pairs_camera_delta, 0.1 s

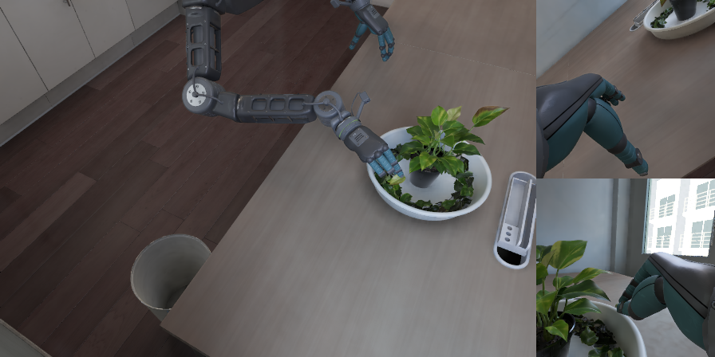R 298 -15 901, 68 70 22, 2 28 -96, 0, tips 15 39 124, 17 52 126, 6 44 70, -10 40 63. L 319 -404 1241, 3 65 76, -82 -42 39, 96, tips 15 12 123, 21 -106 124, 4 -106 125, -13 -107 122. Base. Camera 1558, -4 -64 -77

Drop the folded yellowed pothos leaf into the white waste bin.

R: position x=-11 y=-2 z=-8 rotation rx=+0.0 ry=-0.1 rz=+0.1 thumb thumb_x=+1 thumb_y=+3 thumb_z=-1 index index_x=+1 index_y=-3 index_z=-1 middle middle_x=+0 middle_y=+0 middle_z=+1 ring ring_x=+0 ring_y=+0 ring_z=+1 | L: position x=+0 y=+0 z=+0 | base forward=+0 left=+0 turn_left=+0.0
